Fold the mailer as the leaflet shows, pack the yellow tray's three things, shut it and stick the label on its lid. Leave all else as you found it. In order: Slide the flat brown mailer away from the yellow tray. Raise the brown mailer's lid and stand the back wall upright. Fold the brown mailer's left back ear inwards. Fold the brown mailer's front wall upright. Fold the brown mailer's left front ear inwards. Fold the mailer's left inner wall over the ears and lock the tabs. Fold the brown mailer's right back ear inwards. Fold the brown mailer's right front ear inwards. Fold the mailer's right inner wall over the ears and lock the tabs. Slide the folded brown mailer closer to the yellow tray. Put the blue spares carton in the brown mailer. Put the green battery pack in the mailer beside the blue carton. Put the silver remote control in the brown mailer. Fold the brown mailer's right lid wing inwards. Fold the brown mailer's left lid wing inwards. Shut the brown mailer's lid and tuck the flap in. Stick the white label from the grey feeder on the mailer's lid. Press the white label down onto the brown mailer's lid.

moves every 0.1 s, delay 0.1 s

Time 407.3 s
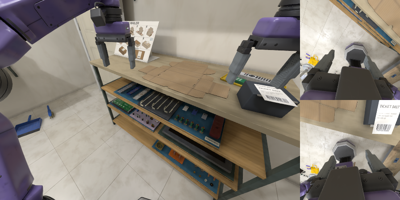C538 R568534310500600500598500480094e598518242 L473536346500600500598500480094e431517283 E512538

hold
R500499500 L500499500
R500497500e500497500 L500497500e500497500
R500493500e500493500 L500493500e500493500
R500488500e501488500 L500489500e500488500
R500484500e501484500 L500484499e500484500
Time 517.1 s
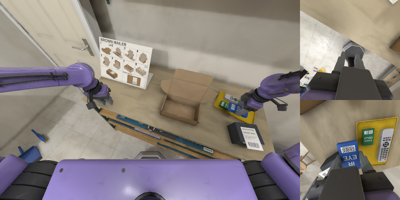C557 R626634319500600500551499586054e598516270 L445620321509599506600491501030e388530263 E500557

R416501485493493503500
R416501490492494503500
R417501498494494503500
R418501508499494501500e457495510
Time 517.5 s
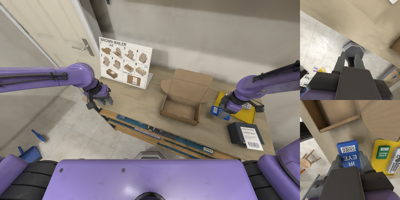C557 R599634314499600495545505589054e584510271 L445620321509599506600491501030e388530263 E500557

R418501517502493500500
R418500522504494499500
R418501525505494500500
R420503527504494500500
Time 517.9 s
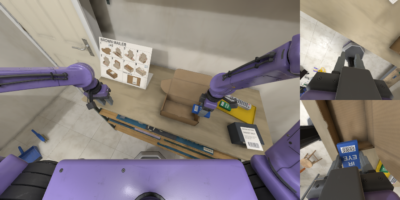C557 R572634318500600495538504592054e569509274 L445620321509599506600491501030e388530263 E500557

R425506529504494501500
R436514532
R450524534
R468537527
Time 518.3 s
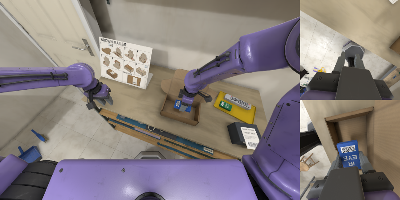C557 R549635327501600500533500595054e556513279 L445620321509599506600491501030e388530263 E500557

R483547518
R492550510
R497547505
R498539502
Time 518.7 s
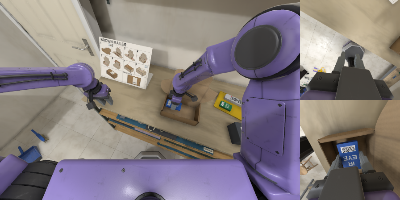C557 R541649334500600499532500595054e550523290 L445620321509599506600491501030e388530262 E500557

R499530501
R499519500
hold
hold
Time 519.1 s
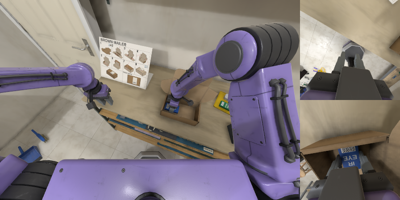C557 R540660335500600500532500595054e549531296 L445620321509599506600491501030e388530263 E500557

R500500500
hold
hold
R500489500500500500516e497492493
R500477500
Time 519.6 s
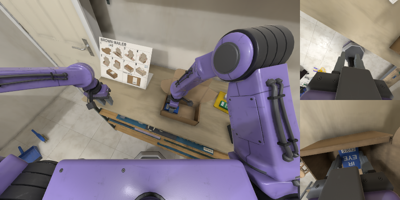C557 R540660335500600500532500595054e549531297 L445620321509599506600491501030e388530263 E500557

R500465499
R501457496
R506448490
R515444481
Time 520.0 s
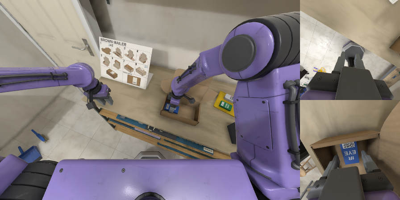C557 R540651335500600500532500595070e549525291 L445620321509599506600491501030e388530263 E500557

R532452471499501500500
R549466465498502500500
R564482464497504500500
R573492468496506500500
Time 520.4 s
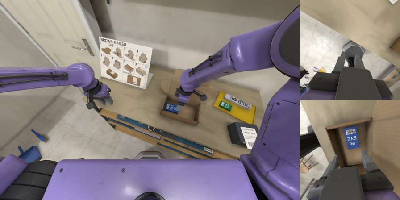C557 R546636329500600500533500594070e557512278 L445620321509599506600491501030e388530263 E500557

R577498471495507501500e541493486
R578500473494507501500e542497489
R579500477494507501500e542501492
R578500484496507501500e541504494
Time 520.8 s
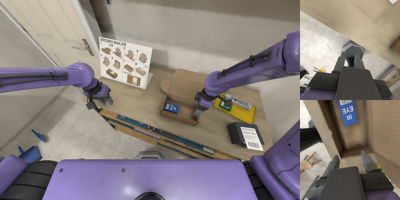C557 R573632318498600496539504592070e570509273 L445620321509599506600491501030e388530262 E500557

R577501502501507499500e537508499
R576501520506507497500e533512505
R575501534506507496500
R575502540505507497500
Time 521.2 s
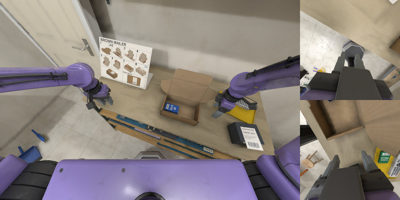C557 R597632318497600496546505588070e584511272 L445620321509599506600491501030e388530263 E500557

R573508541502507498500
R572515539501507498500
R570526538501507499500
R565531535501507499500
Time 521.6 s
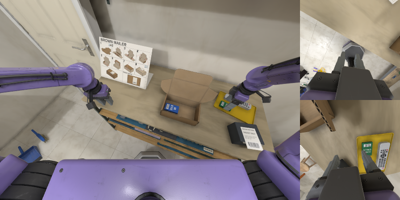C557 R621634331499600499553501585070e595520278 L445620321509599506600491501030e388530263 E500557

R547526524
R527515513
hold
hold
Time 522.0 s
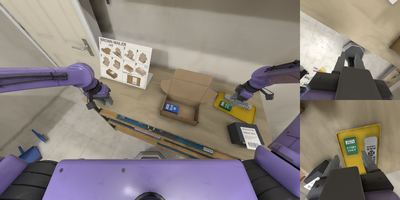C557 R637643340499600499558501581070e604533285 L445620321509599506600491501030e387530262 E500557

R500500500500501499500
hold
R501501500
hold
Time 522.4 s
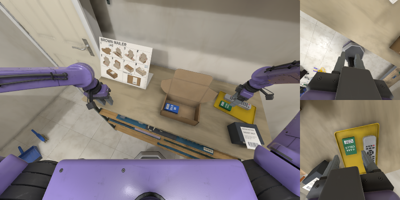C557 R638643340500600500559500581070e604534286 L445620321509599506600491501030e388530263 E500557

hold
R497516501500499500494
R495532502500498500500
R495540502
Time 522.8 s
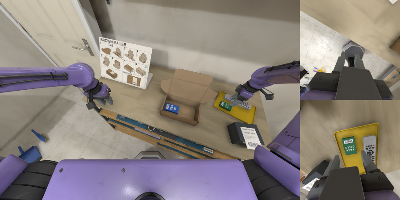C557 R638644341500600500559500581064e604534286 L445620321509599506600491501030e388530263 E500557

R497536501
R499529500
R500524499
R499516499
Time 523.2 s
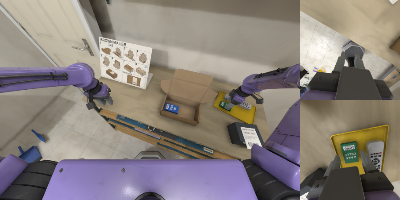C557 R636656341500600499557501582064e605542290 L445620321509599506600491501030e388530262 E500557

R499509500
hold
hold
hold
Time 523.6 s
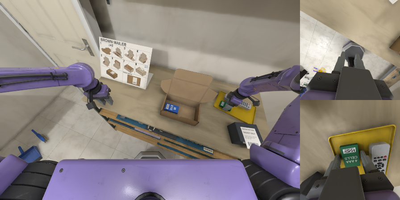C557 R636660341500600499557501582064e606544291 L445620321509599506600491501030e388530263 E500557

hold
R501500500500500500497
hold
R501500500500500500497
hold
